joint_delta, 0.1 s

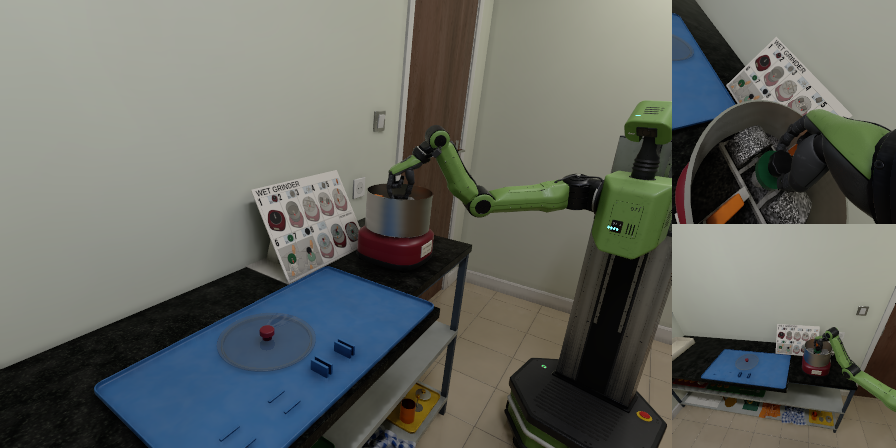R joints 75 40 69 -111 16, 570 -542 224, 0 0 -100, 63 -78 0, 17, tips 5 24 125, 25 68 126, 6 44 70, -10 41 62. Torso joints 518. Base. Camera 1605 288 569, -64 -70 -33, -75 66 3

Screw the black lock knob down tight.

R499500502499501488t513514496i492488496m500500499r500500500 B500500500
